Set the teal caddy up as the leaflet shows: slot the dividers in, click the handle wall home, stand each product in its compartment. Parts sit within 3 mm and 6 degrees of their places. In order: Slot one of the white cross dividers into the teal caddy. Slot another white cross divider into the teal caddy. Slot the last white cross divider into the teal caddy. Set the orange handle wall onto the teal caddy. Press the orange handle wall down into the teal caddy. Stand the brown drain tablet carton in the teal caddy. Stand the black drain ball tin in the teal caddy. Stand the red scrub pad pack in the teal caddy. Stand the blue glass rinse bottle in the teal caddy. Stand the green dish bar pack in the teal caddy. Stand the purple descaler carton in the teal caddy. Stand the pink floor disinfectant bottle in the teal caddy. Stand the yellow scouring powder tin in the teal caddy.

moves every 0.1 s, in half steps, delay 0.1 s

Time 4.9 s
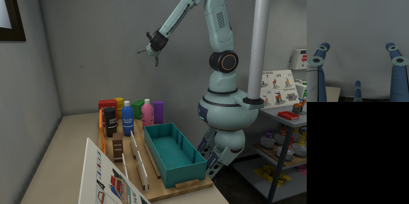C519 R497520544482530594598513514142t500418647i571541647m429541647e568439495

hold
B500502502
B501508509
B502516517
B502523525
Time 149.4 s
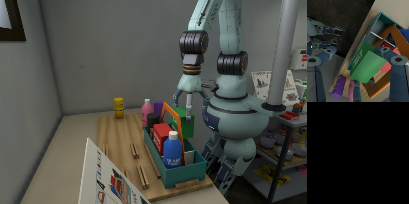C519 R534566401500600501404500474103t500434647i550524647m450525647e573442450

R498510470498498499500
hold
R501498498
hold
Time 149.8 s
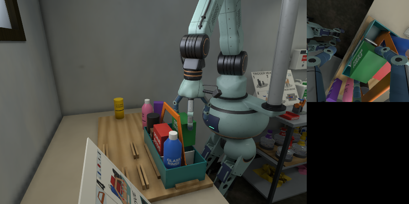C519 R534568396501600501404501472103t500434647i550524648m450525647e570444445

R500498500499500502500
hold
R500498500
hold
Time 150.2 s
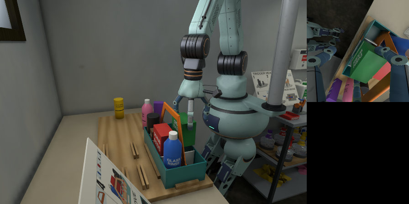C519 R534568396500600500404500472103t500434647i550524648m450525647e570444445

hold
R496502499
R492506500498500501500
R490508499
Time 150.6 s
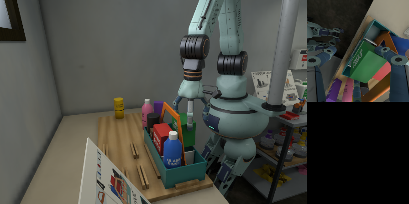C519 R533569396500600500404500472103t500434647i550524648m450525647e569444444

R492510500
R496524501
R498540499
R500552500
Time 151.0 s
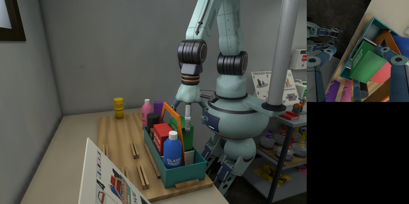C519 R532574396500600499404500472103t500434647i550524648m450525647e567446443

R502556501
R502550501
R502540501
R502526501
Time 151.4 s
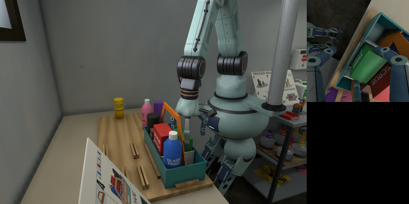C519 R532586395500600499404500472103t500434647i550524648m450525647e562451436

R500516500
hold
hold
hold
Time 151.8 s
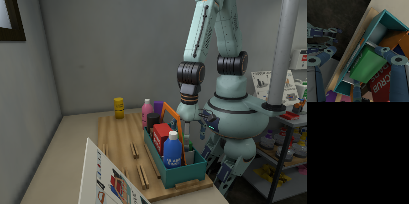C519 R532589395500600499404500472103t500434647i550524648m450525647e559454434

R502496501
R501494502
R501496502
R502500501
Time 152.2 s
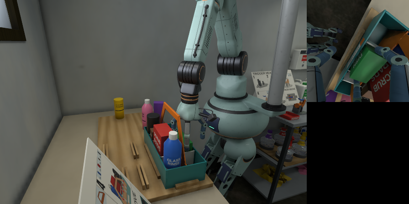C519 R532589396500600499404500472103t500434647i550524648m450525647e560453434

R502502501500500500500
hold
R500498500
hold
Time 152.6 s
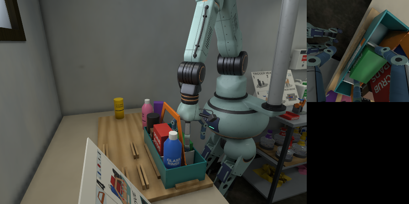C519 R532589396500600499404500472103t500434647i550524648m450525647e560453434

R500500500i488497500m512497500
Ri496499500m504499500
Rt500499500i501501500m499501500
Rt500496500i502502500m497502500
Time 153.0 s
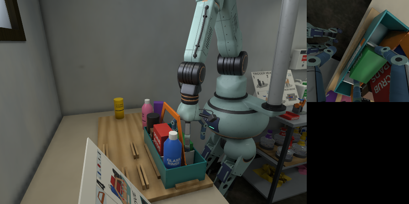C519 R532589396500600499404500472104t500434647i552524647m449524647e560454434

Rt500494499i503503500m496503500
Rt500498500i505507500m493507500
Rt500502500i505508499m495506499
Ri503506499m497505499
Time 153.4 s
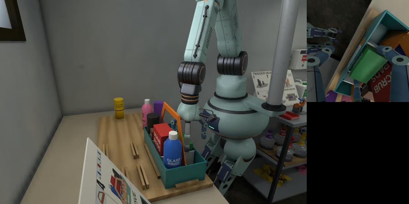C519 R532589396500600499404500472115t500430646i556529648m444529647e560453434

Rt500503500
hold
Rm500501500
hold
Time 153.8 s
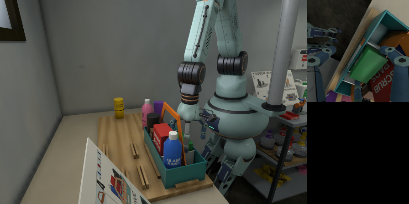C519 R532589396500600499404500472117t500433647i558533647m442533647e560453434

R500498500
R500486500
R500474500
R500472500
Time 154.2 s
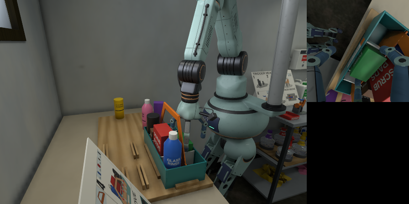C519 R532587396500600499404500472118t500433647i558533647m442533647e560453434

R500474500
R500486500
R500496500
hold
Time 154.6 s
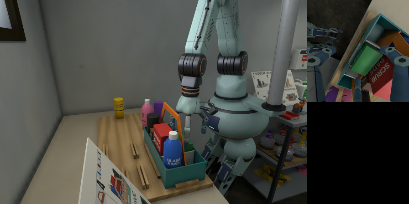C519 R533583396500600499404500472118t500433647i558533647m442533647e563450437

hold
hold
hold
hold
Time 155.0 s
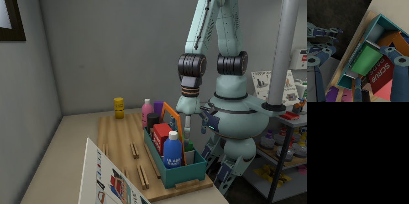C519 R533583396500600499404500472118t500433647i558533647m442533647e563450437

R503484511500500508500t500512500i490494500m511494500
R507468527502500515500
R510458553501502517500t500510500i490494500m510494500
R505458576502504515500t500505500i490494500m510494500
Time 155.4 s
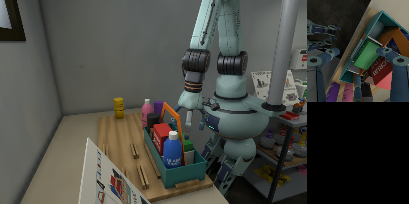C519 R533578400492600500404493472097t500444647i550528647m451528647e566447441

R495462590501508511500t500503500i490494500m510494500
R485468596500510506500t500504500i490494500m510494500
R474474597499510504500t500507500i489494500m510494500
R468480595499510502500t500509500i489494500m510494500
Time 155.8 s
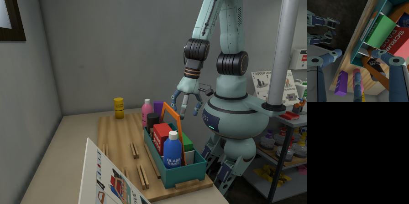C519 R531570420485599500404485478077t500448647i539522647m462522647e575439456

R462484595500510500500t500512500i495498500m505498500
R458488596500512500500t500512500i496498500m504498500
R458494596502512501500t500502500i495497499m505498499
R458500594502512501500t500509498i484490495m516490495
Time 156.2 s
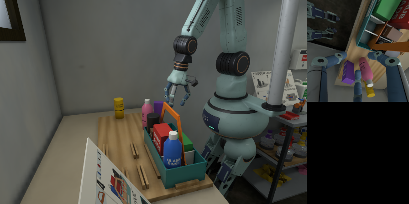C519 R523567441485599499402485486057t500462647i531518647m469518647e580437465

R458504596499512502500t500505499i496497499m504497499
R460506595499512502500t500514497i489494496m511493496
R465508594499512502500t500500501i508505502m492505502
R468510589499512502500
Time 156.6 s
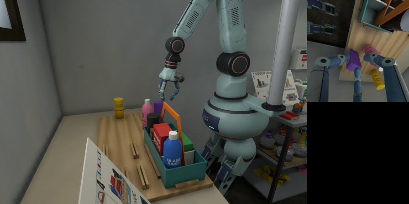C519 R514568462484599500401484495034t500471645i520511644m480511644e577437468

R475508566501512502500
R486506540501512502500
R494504519m499501501
hold
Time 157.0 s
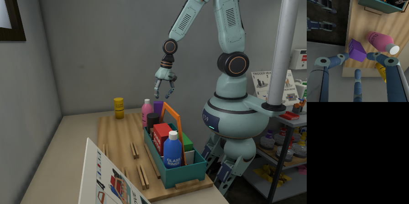C519 R510570474483598500402483503051t500467647i529517646m471517646e573438471

hold
R498500499
hold
hold
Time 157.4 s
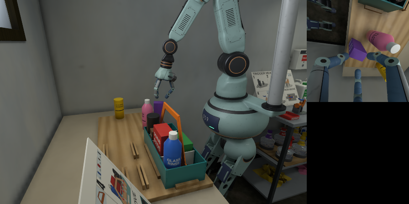C519 R510570474482598501402482503051t500467647i529517646m471517647e572439471

hold
R500518500
R498538499
R498548499
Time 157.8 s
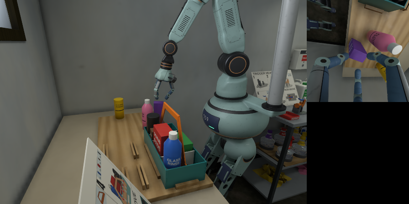C519 R510572474482598501402482503051t500467647i529517646m471517647e571439471

R500546500
R502538501
R500528500
R500514500
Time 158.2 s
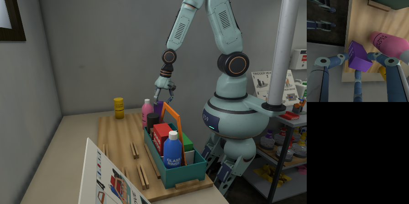C519 R509582474483598501402483503051t500467647i529517646m471517647e561443471

R500504500
hold
hold
Rt500512500i491495501m510494500
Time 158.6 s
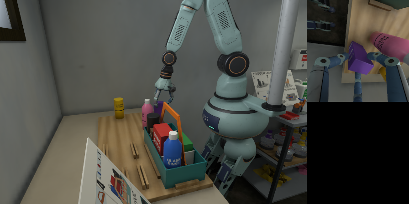C519 R509583474482598501402482503051t500467647i529517646m471517647e559444471

hold
Rt500505500i496498500m504498500
Rt500501498i496498497m505497497
Rt500506497i491495495m511494495
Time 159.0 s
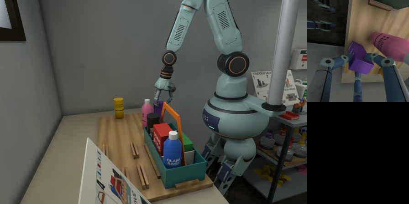C519 R509583474482598501402482503039t500474647i524514647m476514648e559444471

Rt500509496i487493494m514492493
hold
R500496500
R501486496m512494495
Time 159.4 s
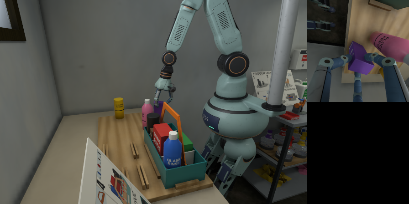C519 R509583474483598501402483503035t500475646i524513646m478512646e559444471

R503466490
R510448478500496500500
R519436457500492500500
R525432441500488500500
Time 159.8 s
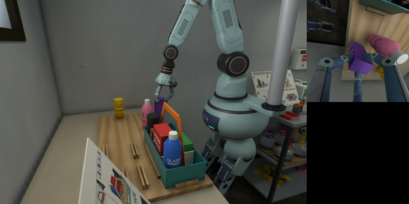C519 R511574471482598501402482501035t500475646i524513646m478512646e567441471

R530436432500486500500
R532446426498484499500
R531456420498484499500
R529466413501484498500
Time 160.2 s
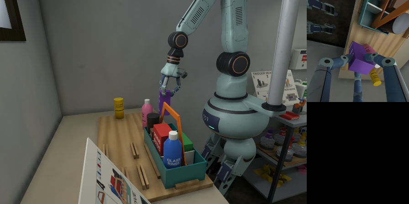C519 R518561455482598499402482491035t500475646i524513646m478512646e584436470

R527476408499482498500
R522488402498482499500
R518500401498484499500
R514510402499488498500
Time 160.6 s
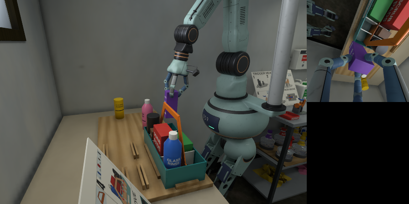C519 R523557435482598497404482479035t500475646i524513646m478512646e588435470

R509514405498490499500
R505516418498492499500
R503516440
R500512463498498499500
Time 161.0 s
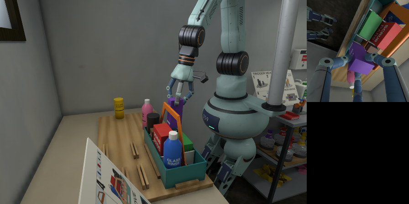C519 R525560416483598496406483472035t500475646i524513646m478512646e581437462

R501506484
R501502498
hold
hold
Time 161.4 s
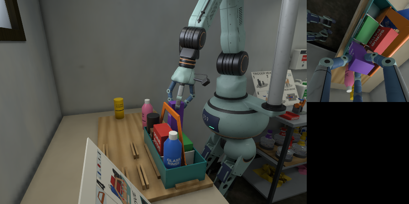C519 R525561413483598496406483472035t500475646i524513646m478512646e578438459

hold
hold
hold
R490508499498500499500
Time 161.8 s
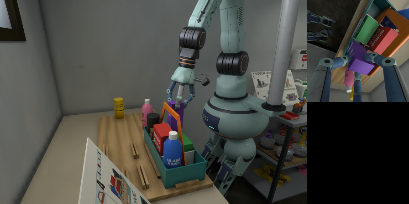C519 R525561413483598495406483472035t500475646i524513646m478512646e579438459

R482520499499500498500
R485534500
R494544498
R500552500
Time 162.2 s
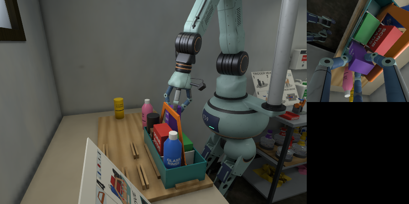C519 R522567413484599495405484472035t500475646i524513646m478512646e574440456

R502558501
R504554501
R502542501
R502528501
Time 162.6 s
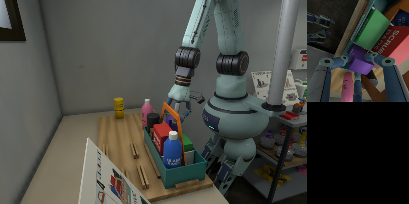C519 R523579413484599495405484472035t500475646i524513646m478512646e567444450

R502516501
Ri487496495
hold
hold
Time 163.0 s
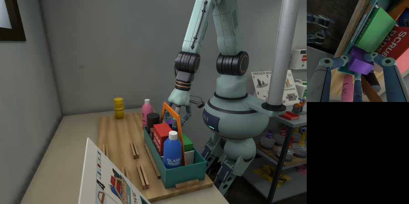C519 R523582413484599495405483472035t500475646i523513646m478512646e564446447

R500500500t500504499i494497498m506497498
Rt500499500i500499500m501500500
Rt500498500i502501500m498501500
Rt500496500i504502500m497502500
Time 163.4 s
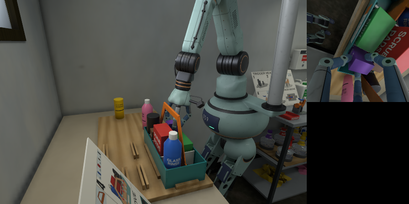C519 R523582413484599495405483472038t500474646i525513646m477513646e564446447

Rt500493500i505504500m494503500
Ri505504500m495503500
Rt500495500i502502500
hold
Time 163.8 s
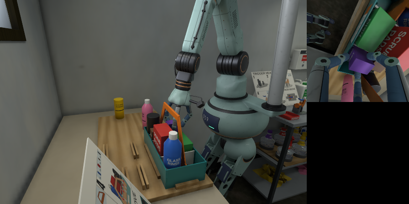C519 R523582413484599495405483472050t500467646i530517646m471516646e564446447

hold
hold
hold
hold
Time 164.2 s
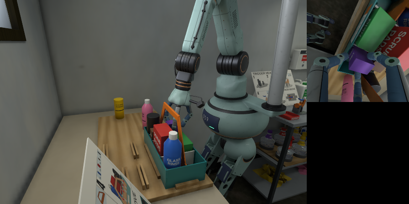C519 R523582413484599495405483472052t500466646i530517646m470517646e564446447

R500492500
R500474500
R500464500
R500464500
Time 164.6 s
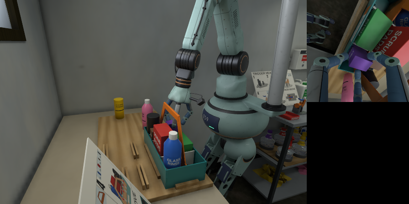C519 R523578413484599495405483472052t500466646i530517646m470517646e566444449

R500474500
R500488500
hold
hold
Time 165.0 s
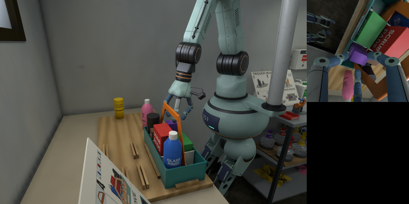C519 R523574413484599495405483472052t500466646i530517646m470517646e569442452

hold
hold
hold
hold
